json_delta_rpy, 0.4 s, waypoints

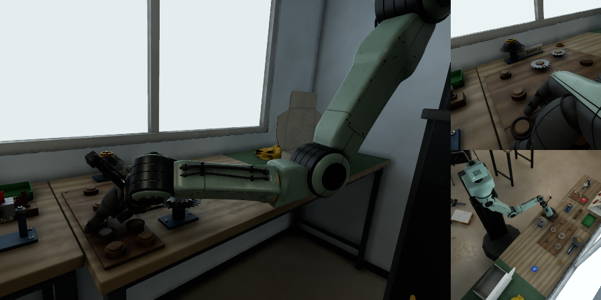R 265 630 24, 27 62 -74, 92 -40 0, 31, tips 19 21 149, 20 91 150, 8 52 89, -14 48 80. Base. Camera -327 555 331, 91 -35 -23, -34 -94 6

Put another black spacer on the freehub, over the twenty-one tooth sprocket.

{"arm": {"grip": 0.17, "thumb": {"thumb_x": 0.6, "thumb_y": 8.0, "thumb_z": -1.0}, "index": {"index_x": 0.1, "index_y": -8.2, "index_z": -0.9}, "middle": {"middle_x": 0.0, "middle_y": 0.0, "middle_z": -3.0}, "ring": {"ring_x": 0.0, "ring_y": 0.0, "ring_z": -3.0}}}
